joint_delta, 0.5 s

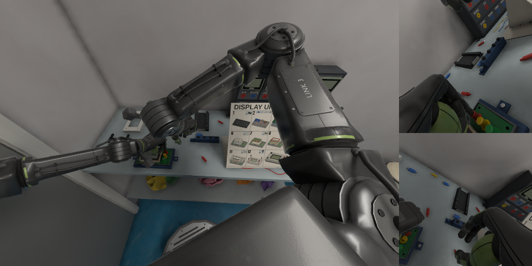R joints 109 23 -107 124 75 -100 139, 404 -102 202, 0 1 -100, 76 -65 0, 19, tips 15 30 124, 24 64 125, 6 64 125, -10 41 66, -22 39 59. L joints 85 27 -116 97 35 -17 55, 492 -34 55, 13 -22 -97, -52 82 -26, 0, tips 21 -44 80, 17 -46 124, 6 -44 74, -10 -40 66, -23 -38 60. Torso joints 430. Base. Head -25 49. Camera 94 -33 595, 59 -27 -76, -42 -91 0

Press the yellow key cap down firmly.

R500500500502500499502499t500500500i500500500r500500500l500500499 L529577500603497470495500t500500500i500500500m500500500r500500501l500500500 B500500500 E501500
